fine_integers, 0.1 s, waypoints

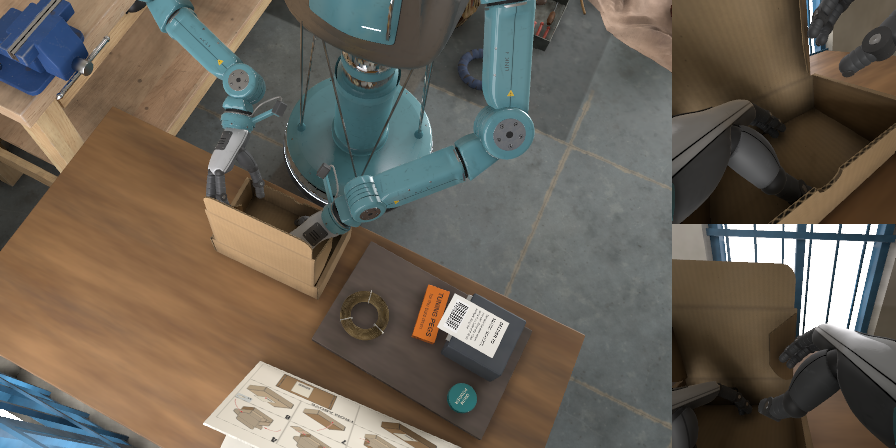R 565 -10 137, 42 59 -69, 90 -32 28, 60, tips 15 9 124, 20 83 126, 4 84 125. L 562 69 20, -3 -50 -86, -98 17 -7, 88, tips 16 4 124, 21 -98 126, 4 -99 126. Base. Camera 952 346 1252, -35 -15 -92, -46 89 3
56524,-1046,13673,-21134,-16788,-11219,5967,1524,905,12430,2040,8342,12573,405,8400,12514,56248,6923,1974,17449,-21007,5454,8773,1561,438,12400,2093,-9819,12562,401,-9851,12550,0,0,0

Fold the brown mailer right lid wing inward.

59172,1452,13673,-21027,-16847,-11151,5803,1542,932,12431,2120,8193,12591,412,8453,12503,56220,6941,1158,17429,-21031,5331,8319,1355,-37,12462,2031,-9763,12560,302,-9899,12512,18,6,3
